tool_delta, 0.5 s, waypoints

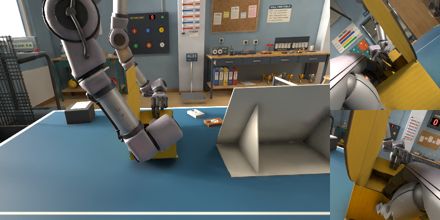R -69 348 614, -30 87 39, 12 -37 92, 6, tips 18 43 124, 21 56 123, 5 71 125, -11 40 66, -27 38 60. L -54 341 837, 1 80 -60, 0 60 80, 49, tips 15 -15 124, 23 -79 125, 5 -78 125, -11 -41 65, -27 -37 60. Base. Camera 401, -1 35 94, 100 4 0

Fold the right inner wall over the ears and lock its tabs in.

R499497503501502501494t502514494i499488495m500500500r500500500l500499500 L501505515475501500499t500501500i500501500m500500500r500501502l500501500 B500500500
